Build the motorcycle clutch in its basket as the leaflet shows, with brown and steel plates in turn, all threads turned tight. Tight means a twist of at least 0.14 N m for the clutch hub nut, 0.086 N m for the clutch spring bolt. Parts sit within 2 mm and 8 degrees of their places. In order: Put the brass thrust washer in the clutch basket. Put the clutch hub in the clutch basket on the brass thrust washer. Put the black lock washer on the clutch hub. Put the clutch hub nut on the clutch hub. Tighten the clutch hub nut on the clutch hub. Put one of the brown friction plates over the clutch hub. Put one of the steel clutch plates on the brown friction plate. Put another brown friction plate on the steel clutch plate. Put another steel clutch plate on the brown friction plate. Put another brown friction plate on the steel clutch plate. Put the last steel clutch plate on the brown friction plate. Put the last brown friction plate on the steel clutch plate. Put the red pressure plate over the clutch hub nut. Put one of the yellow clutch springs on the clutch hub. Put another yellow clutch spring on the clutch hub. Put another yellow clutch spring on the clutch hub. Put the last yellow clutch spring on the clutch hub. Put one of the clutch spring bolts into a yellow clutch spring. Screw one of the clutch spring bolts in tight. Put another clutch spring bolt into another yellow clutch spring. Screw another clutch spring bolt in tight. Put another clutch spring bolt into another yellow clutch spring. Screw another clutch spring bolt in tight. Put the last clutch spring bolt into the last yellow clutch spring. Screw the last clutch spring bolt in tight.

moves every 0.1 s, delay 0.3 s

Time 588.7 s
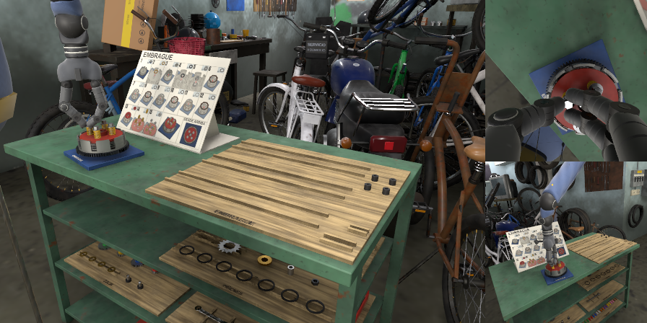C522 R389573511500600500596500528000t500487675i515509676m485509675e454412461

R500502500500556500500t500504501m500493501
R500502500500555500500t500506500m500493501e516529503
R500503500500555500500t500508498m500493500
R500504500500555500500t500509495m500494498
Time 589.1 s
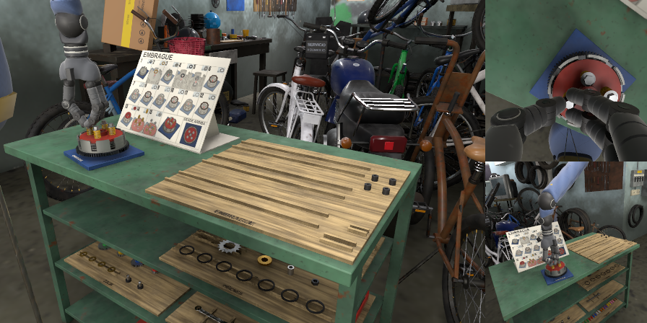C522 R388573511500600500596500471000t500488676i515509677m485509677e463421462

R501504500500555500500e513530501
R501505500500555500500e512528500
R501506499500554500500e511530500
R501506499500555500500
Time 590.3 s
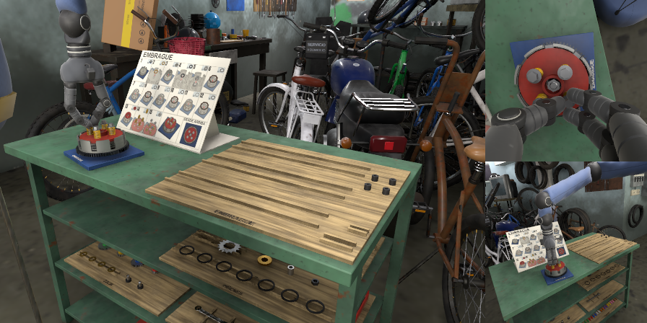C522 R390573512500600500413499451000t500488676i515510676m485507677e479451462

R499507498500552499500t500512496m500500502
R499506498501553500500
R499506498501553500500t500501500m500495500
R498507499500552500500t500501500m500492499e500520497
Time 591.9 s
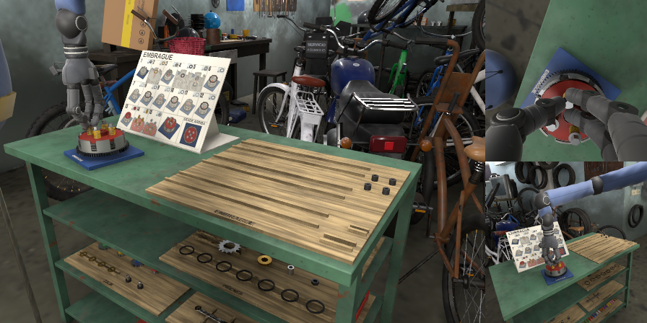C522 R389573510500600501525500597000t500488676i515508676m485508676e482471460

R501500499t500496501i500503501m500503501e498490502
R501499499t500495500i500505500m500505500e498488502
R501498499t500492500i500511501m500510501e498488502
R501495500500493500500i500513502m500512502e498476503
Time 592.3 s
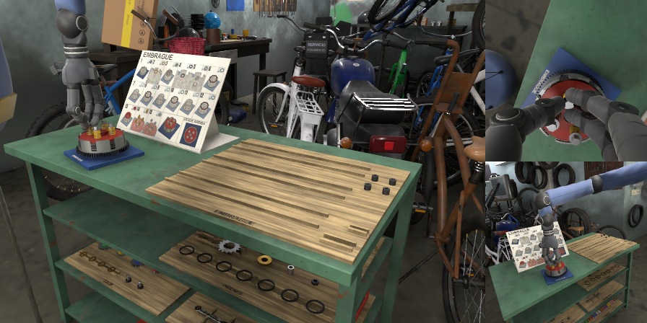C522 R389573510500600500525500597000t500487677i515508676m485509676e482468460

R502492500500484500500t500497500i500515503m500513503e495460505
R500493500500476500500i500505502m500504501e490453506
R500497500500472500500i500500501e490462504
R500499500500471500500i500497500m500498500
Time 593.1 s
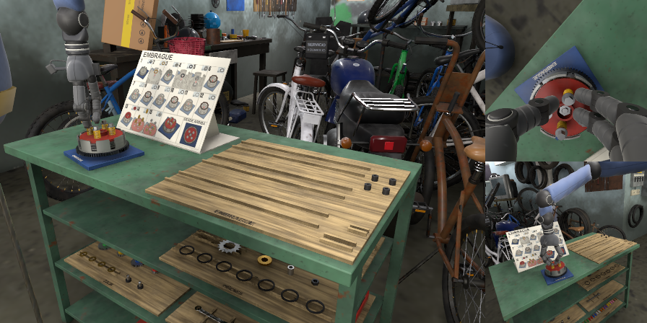C522 R390571511500600500484500599019t500479677i515521678m485521678e478445462

R500500500500470499500
R499499500500471499500e496497501
R499502500500470500500
R499503500500470500500
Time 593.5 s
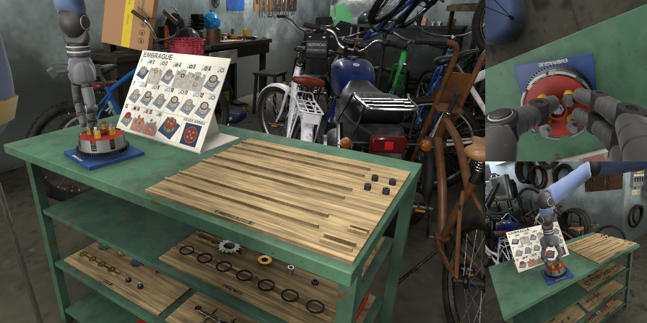C522 R390573511500600500443500582018t500479677i515520678m485520678e476441463

R499502501500471500500
R499500500500480500500
R499499499
hold
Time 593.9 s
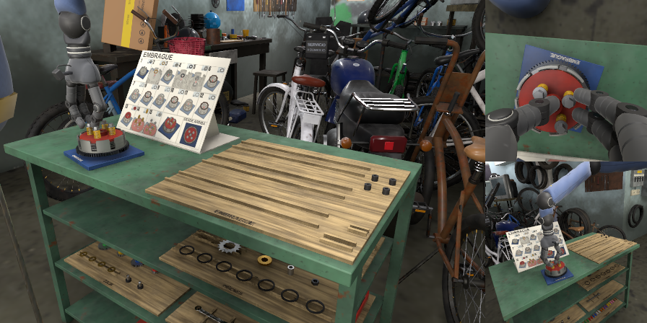C522 R390573511500600500414500550018t500479677i515520678m485520678e475438463

hold
R499499499500511500500e500503500
R499499499500520500500
R499499499500516500500
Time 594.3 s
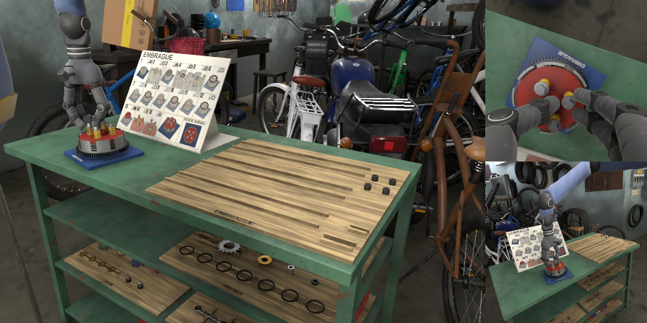C522 R390573511500600500406500534018t500479677i515520678m485520678e474437463

R499499499500507500500
hold
hold
hold
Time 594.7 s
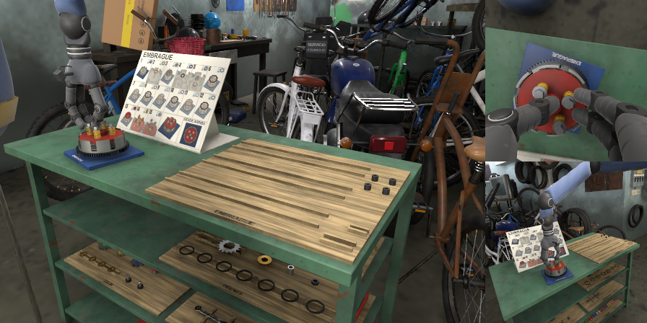C522 R390573511500600500414500551018t500479677i515520678m485520678e475438463

R499499499
Rt500508500i500486497m500489499
Rt500515498
Ri500487497
Rt500510498i500486496m500492498
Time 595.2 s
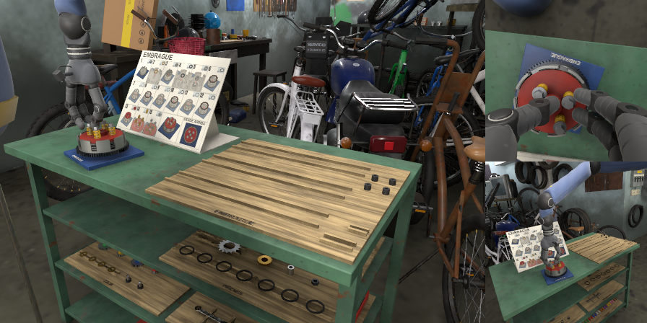C522 R390574511500600500415500552017t500480677i515519678m485519678e475439463

Ri500485495m500489497
Ri500485494m500487495
Ri500483492m500489496
Ri500483491
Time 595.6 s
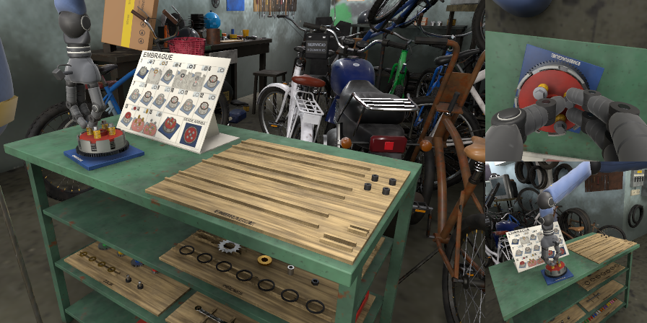C522 R390573511499600500415500552000t500488677i515509677m485510677e475438463

Rm500492495
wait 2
R500504499
R500506499501502499500
R500506498501515499500
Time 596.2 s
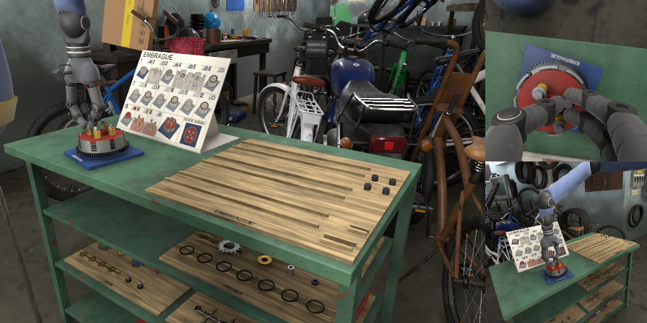C522 R390573511500600499415500552000t500487678i515508677m485507676e475438463

R500506498500530500500
R500506498500541501500i500498498m500501501
R500506498500543500500e505522500
R500506498500530500500i500499497m500500502
R500506500500513500500m500497502
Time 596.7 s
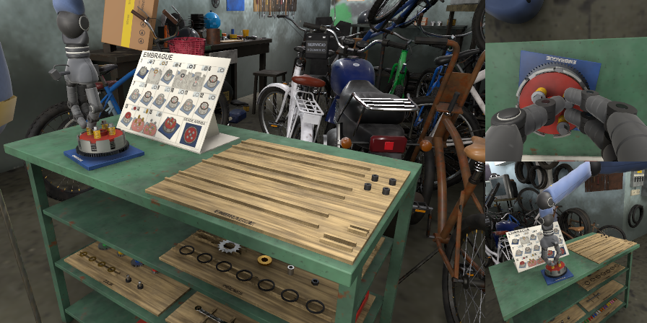C522 R390573511500600500428500569000t500487677i515506676m485509676e476442463

Ri500498496m500493501
Ri500496496m500491501
Rt500505498i500498500m500498500
R501505499t500502499i500499500m500500499
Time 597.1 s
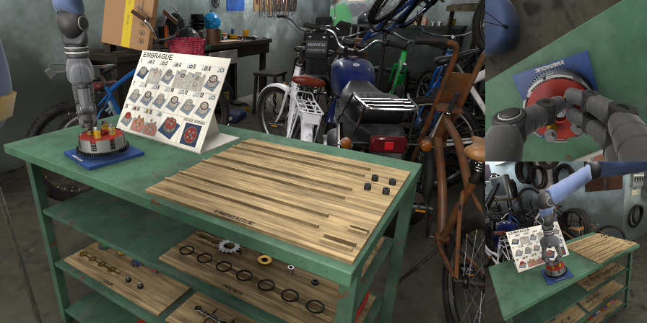C522 R389573510500600500461500592000t500488677i515508676m485511677e477446463

R501503499t500500499i500501500m500502500
R500501500t500498500i500502500m500503500
R500500500t500497500i500503500m500504500
R500499499t500496500i500505500m500506500
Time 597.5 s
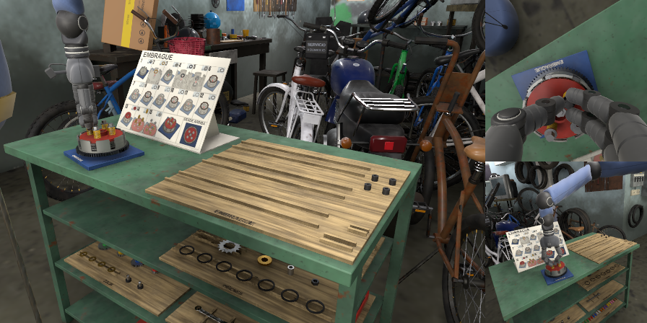C522 R390573510500600500461500592000t500487677i515509676m485511677e477446463

R500498499500499500500t500492500i500511501m500509501
R500498500500493500500i500513502m500506501
R500499500500486500500t500496500i500508502m500503501
R499500499500481500500t500500499i500501502
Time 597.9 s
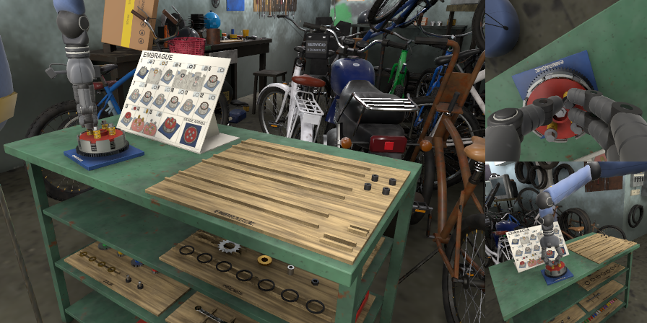C522 R390573510500600500462500592008t500483677i515512676m485515677e478447462

R499501499500478499500i500498501e494491502
R500501500500477499500
R500500500500478500500t500499501
R500501499500486500500
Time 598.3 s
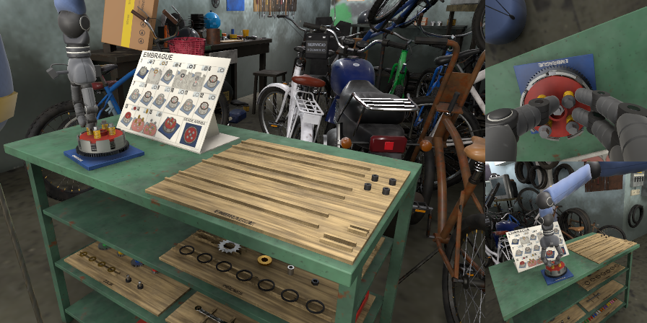C522 R390573511500600500443500582018t500479676i515521678m485520678e478445462

hold
hold
R499499499t500497501
hold
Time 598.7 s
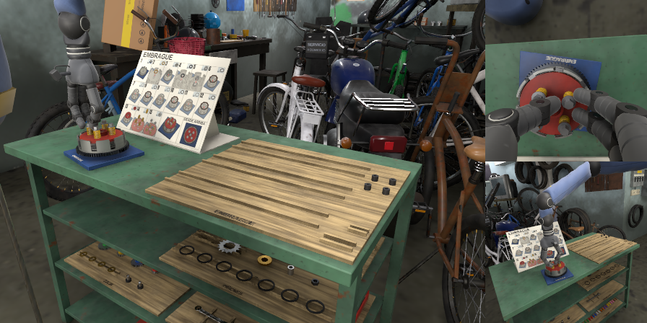C522 R390573511500600500424500565016t500481676i515519678m485520678e476441463

R498499499501506500500t500496501
R498499498501512500500
R499500498500510500500t500496501
hold
hold
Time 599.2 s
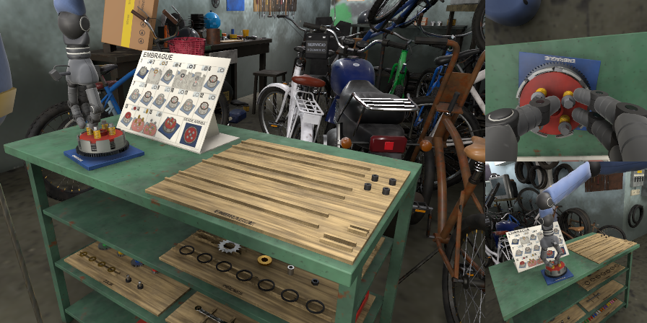C522 R390573511500600500428500569017t500480676i515519678m485520678e476442463

Rt500500501i500489498m500489499
Rt500514499i500487497
hold
Ri500486496m500492499
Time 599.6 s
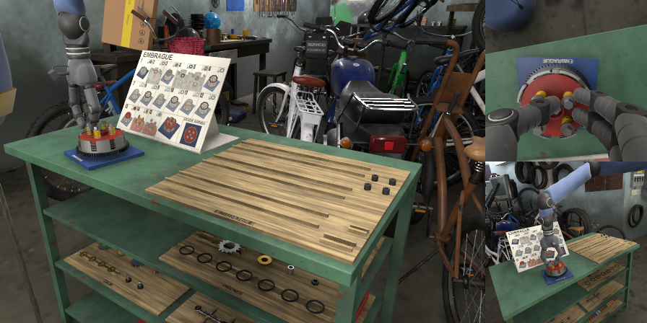C522 R390573511500600500432500574016t500480676i515519678m485519678e476443463

Rt500509498i500485495m500488497
Ri500485494m500486495
Ri500484493m500484494
R500502500i500483491m500487494
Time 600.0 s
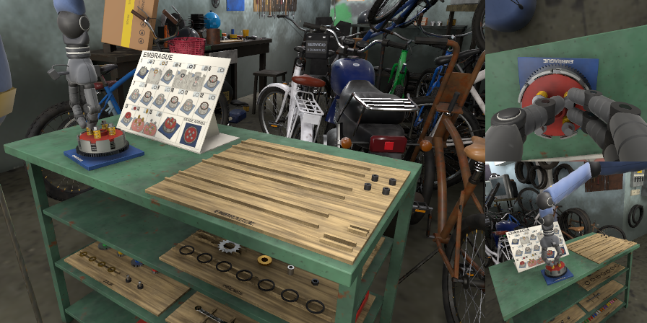C522 R390573510500600500432500574001t500487678i515509676m485511678e477443463

Rm500488494
hold
hold
R501504499
R501507499500503500500
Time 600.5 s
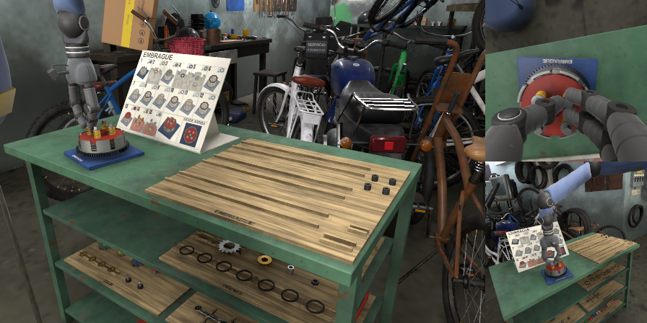C522 R390573511500600500432500574000t500486678i515507677m485507677e476443463

R501507499500515500500
R500507498500529500500e503518500
R500507498500541500500e505520498
R500507498500544500500i500501499m500501501e504524499
R501507498500531500500i500504498e505519498
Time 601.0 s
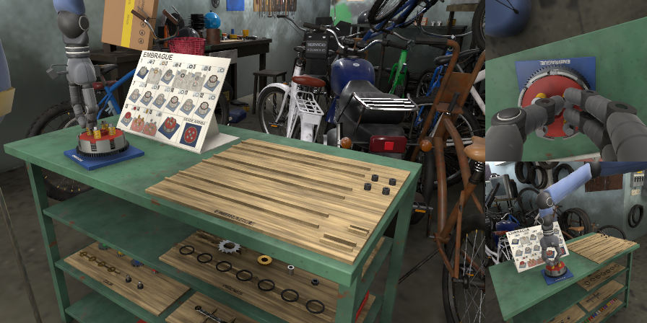C522 R390573511500600500443500582000t500486678i515506676m485508676e477444463

Ri500508499m500497502
Ri500509500m500493501
Ri500509502m500491501
Rt500505498i500506503m500494500
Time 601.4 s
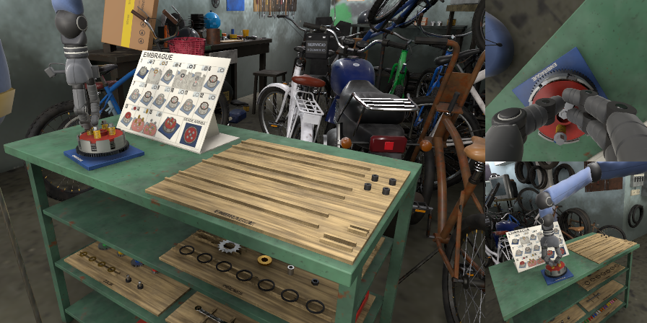C522 R389573510500600501488499599000t500487678i515505674m485512676e478450462

R500505500t500502499i500500501m500499499
R500502500t500499500i500499500m500502499
Rt500498500i500501500m500504499
R500501500t500496500i500503501m500505500
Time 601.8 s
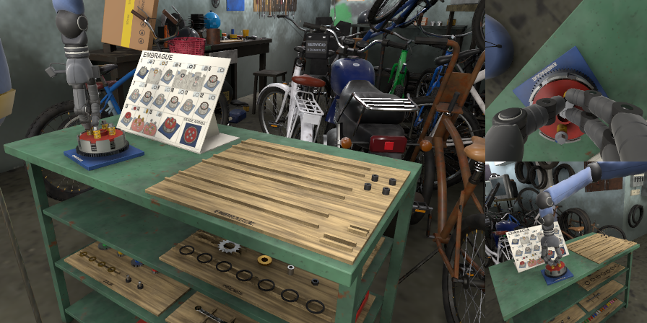C522 R390573510500600501488499599000t500487678i515508673m485510678e479450462

R500499500t500496500i500504501m500507500
R500497500500499500500t500491499i500513504m500510501
R500495500500491500500t500494499i500518506m500506501
R500493500500482500500t500497499i500519506m500502501
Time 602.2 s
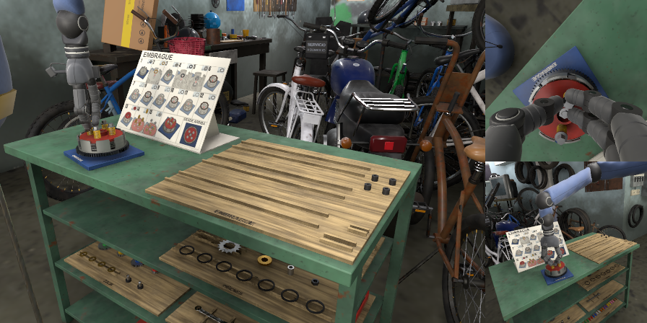C522 R390573510500600500488500599004t500484678i515507672m485514677e479450462

R499495499500475500500i500510503
R499497499500471500500t500501500i500498501e495486501
R500499500500469499500t500501500i500493500
R500500501500469499500i500493499
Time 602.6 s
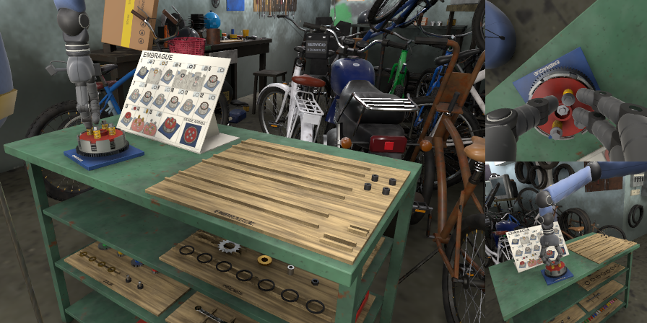C522 R390571511500600500471500596023t500478677i515526678m485520678e479448462

R499502500500469500500
R500501501500470500500
R500501500500470500500e492489501
R499502500500469500500
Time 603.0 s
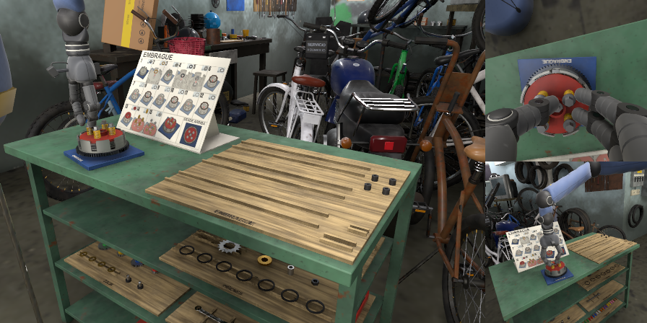C522 R390572511500600500433500574019t500479677i515521678m485519678e477442463

R498501500500469500500
R499501500500469500500
R499501500500470500500e490491501
R499501500500472500500
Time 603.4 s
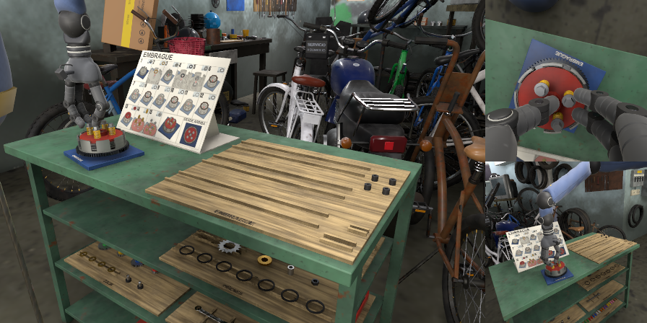C522 R390573511500600500407500537018t500479677i515520678m485519678e475437463

R499500500501482500500
hold
R499499499500499500500
hold
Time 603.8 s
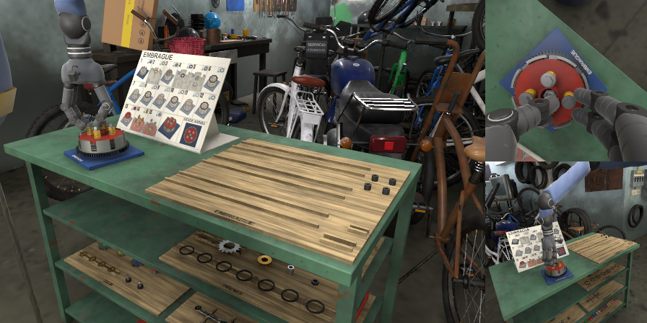C522 R390573512500600500400500496018t500479677i515520678m485519678e472433463

hold
R499494499
R499489499
R499485500
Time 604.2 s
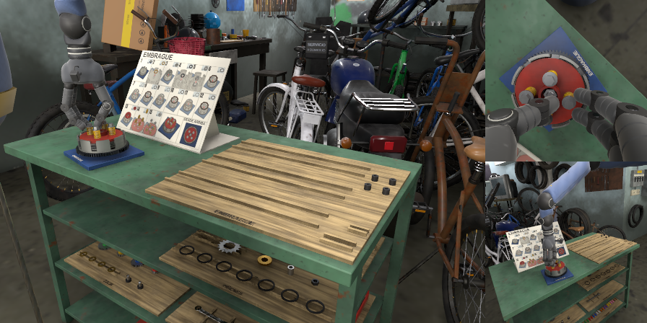C522 R390574511500600500400500494018t500479677i515520678m485519678e472432463

R499486499
R499491499
R499496499
hold
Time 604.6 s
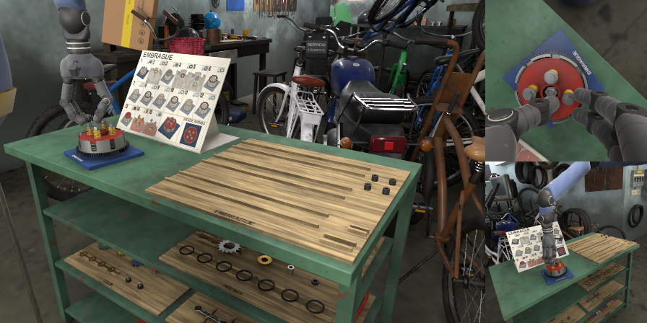C522 R390569512500600500400500494018t500479677i515520678m485519678e472430463

hold
R499489498t500496500i500504500m500504500e499492499
R500476496t500488500i500512500m500513500
R501463491t500480500i500520500m500520500
R503457485t500478500i500523500m500523500
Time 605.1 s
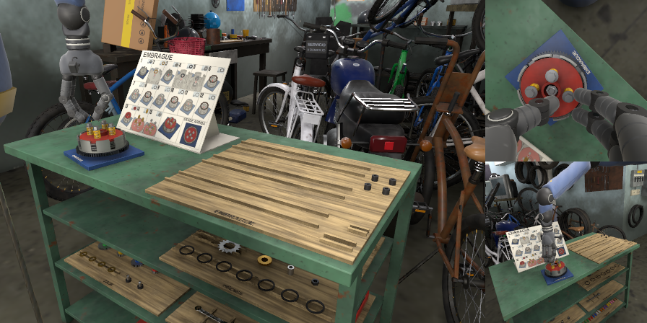C522 R390568512500600500400500494018t500479677i515520678m485519678e473429462

R506457477e516471491
R508460471
R508467470
R507476472
